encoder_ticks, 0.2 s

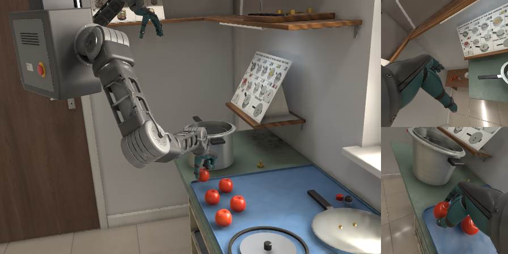R joints -19 44 -18 112 29 -40 26, 390 -248 63, -4 20 -98, 99 16 -1, 29, tips 15 16 124, 15 76 125, 6 45 63, -10 42 56. L joints 72 46 -39 103 57 -102 37, 579 264 563, 0 0 -100, -100 0 0, 96, tips 15 12 123, 21 -106 124, 4 -106 125, -13 -107 122. Torso joints 564. Base. Camera -531 -1239 687, 63 71 -31, 74 -67 -6
1837,2546,1844,3325,2373,1593,2341,29,15,16,124,15,76,125,6,45,63,-10,42,56,2872,2574,1601,3224,2698,890,2473,96,15,12,123,21,-106,124,4,-106,125,-13,-107,122,564,0,0,2048

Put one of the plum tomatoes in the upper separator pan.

1890,2602,1826,3371,2459,1549,2300,14,16,28,122,17,64,123,6,44,63,-10,43,56,2872,2573,1601,3223,2698,890,2472,96,15,12,123,21,-106,124,4,-106,125,-13,-107,122,564,0,0,2048
